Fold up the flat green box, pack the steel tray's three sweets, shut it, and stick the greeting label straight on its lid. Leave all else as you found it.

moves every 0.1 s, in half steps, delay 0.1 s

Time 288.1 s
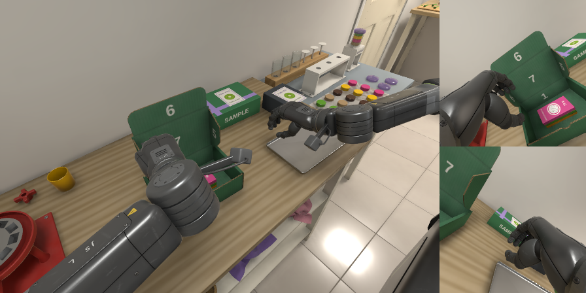C545 R541609382469588537444452568017t515532624i521564625m504564625r487566622l473568609e644572368 L474587332483589541546544423056t515489624i521418625m504418625r488417621l472415609e442561229

R580512579519502515500 L531434559529506524500e517476558
R579512581519502515500 L521432566530508520500e515482548
R577512579520500517500 L508432569533508517500e513494544
R577514579519500515500 L499436567534508515500e508506538
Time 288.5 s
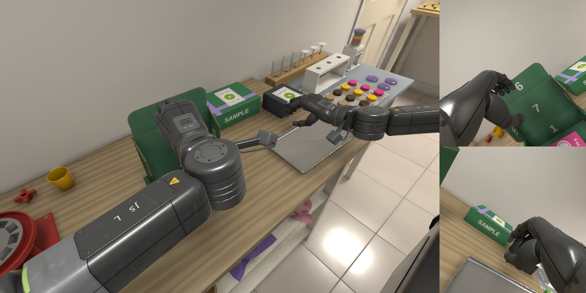C545 R557611400461578548451438561022t515529624i521565626m504566625r487566622l473568609e665581353 L480573345471576559533565432056t515489624i521418625m504418625r488417621l472415609e445556242

R577512579519500515500 L488436562536506516500e506512534
R576512578519500515500 L477440556536502516500e503514528
R572512573520500514500 L470448553533502514500
R566512568518500512500 L464456550530500514500
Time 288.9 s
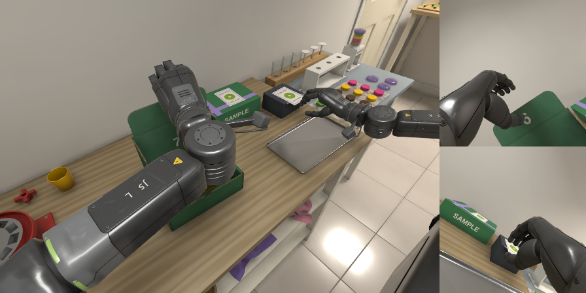C545 R573614416453567558458425552022t515529624i521565626m504566625r487566622l473568609e674584342 L477560359466556576523583449056t515489624i521418625m504418625r488417621l472415609e447558249

R546520567517502514500 L457472555522500511500
R516536568517502514500e489504514 L451492563513500506500e506522531
R495532550514498511500e461484556 L460504552507500501500e506514528
R491514524e474478538 L480504525
